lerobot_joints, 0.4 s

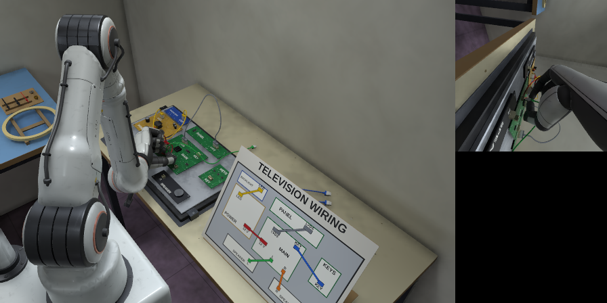R joints -49 47 133 30 -83 -43, 488 394 60, 87 5 -49, 0 100 9, 0, tips 25 52 155, 27 78 157, 10 64 89, -15 62 79, -31 59 72. Torso joints 585. Base. Camera 9 -507 967, 47 58 -67, 78 -63 0
{"j1.pos": -48.9, "j2.pos": 47.1, "j3.pos": 132.6, "j4.pos": 30.3, "j5.pos": -83.1, "j6.pos": -43.3, "grip.pos": 0, "thumb_x.pos": 24.5, "thumb_y.pos": 51.6, "thumb_z.pos": 154.8, "index_x.pos": 26.5, "index_y.pos": 78.1, "index_z.pos": 157.3, "middle_x.pos": 9.6, "middle_y.pos": 64.0, "middle_z.pos": 88.9, "ring_x.pos": -14.5, "ring_y.pos": 61.5, "ring_z.pos": 79.3, "little_x.pos": -31.5, "little_y.pos": 59.0, "little_z.pos": 72.2, "t1.pos": 584.7, "forward.pos": 0.0, "left.pos": 0.0, "turn_left.pos": 0.0}

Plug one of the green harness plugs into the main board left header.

{"j1.pos": -49.3, "j2.pos": 50.0, "j3.pos": 132.3, "j4.pos": 33.7, "j5.pos": -90.2, "j6.pos": -39.6, "grip.pos": 0, "thumb_x.pos": 25.4, "thumb_y.pos": 57.0, "thumb_z.pos": 152.5, "index_x.pos": 27.5, "index_y.pos": 72.0, "index_z.pos": 154.2, "middle_x.pos": 9.5, "middle_y.pos": 64.0, "middle_z.pos": 88.8, "ring_x.pos": -15.1, "ring_y.pos": 61.3, "ring_z.pos": 79.4, "little_x.pos": -30.9, "little_y.pos": 59.0, "little_z.pos": 72.4, "t1.pos": 584.8, "forward.pos": 0.0, "left.pos": 0.0, "turn_left.pos": 0.0}
